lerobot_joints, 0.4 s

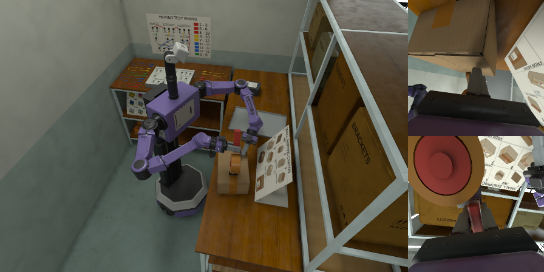R joints 87 59 102 127 -140 -49 60, 574 -82 315, 86 49 -15, -51 79 -35, 26. L joints 92 46 81 93 -33 -49 -43, 562 42 137, 11 -80 -59, 99 14 -1, 0. Torso joints 787. Base. Camera 927 -859 1276, -42 56 -72, 81 59 -1
{"right_j1.pos": 86.6, "right_j2.pos": 58.9, "right_j3.pos": 101.8, "right_j4.pos": 126.8, "right_j5.pos": -140.3, "right_j6.pos": -48.9, "right_j7.pos": 59.5, "right_grip.pos": 28, "left_j1.pos": 92.1, "left_j2.pos": 45.6, "left_j3.pos": 80.7, "left_j4.pos": 93.3, "left_j5.pos": -33.1, "left_j6.pos": -49.1, "left_j7.pos": -43.3, "left_grip.pos": 0, "t1.pos": 786.8, "forward.pos": 0.0, "left.pos": 0.0, "turn_left.pos": 0.0}

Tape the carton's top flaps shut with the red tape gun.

{"right_j1.pos": 86.6, "right_j2.pos": 49.8, "right_j3.pos": 99.9, "right_j4.pos": 130.4, "right_j5.pos": -143.4, "right_j6.pos": -63.8, "right_j7.pos": 64.4, "right_grip.pos": 17, "left_j1.pos": 82.4, "left_j2.pos": 44.0, "left_j3.pos": 88.3, "left_j4.pos": 85.3, "left_j5.pos": -20.6, "left_j6.pos": -57.9, "left_j7.pos": -58.8, "left_grip.pos": 0, "t1.pos": 786.7, "forward.pos": 0.0, "left.pos": 0.0, "turn_left.pos": 0.0}
